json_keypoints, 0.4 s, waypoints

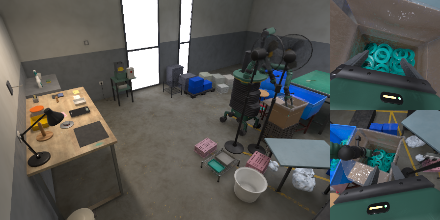R 445 -9 946, 51 27 -82, 47 -88 0, 43. L 609 191 678, 52 -3 -85, -6 -100 0, 110. Base. Camera 1712 -2635 2080, -73 43 -53, 51 86 0
{"right": {"points": [384.3, -41.5, 1043.7, 430.8, 18.2, 945.4, 460.2, -37.0, 945.7]}, "left": {"points": [546.4, 195.1, 780.6, 604.6, 126.1, 678.3, 612.8, 255.9, 678.1]}, "base": [0.0, 0.0, 0.000]}

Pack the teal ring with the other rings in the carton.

{"right": {"points": [384.1, -41.5, 1044.0, 430.7, 18.3, 945.9, 460.1, -36.9, 946.1]}, "left": {"points": [524.4, 197.1, 865.9, 581.7, 128.5, 762.9, 589.9, 258.2, 763.0]}, "base": [0.1, -0.1, 0.000]}
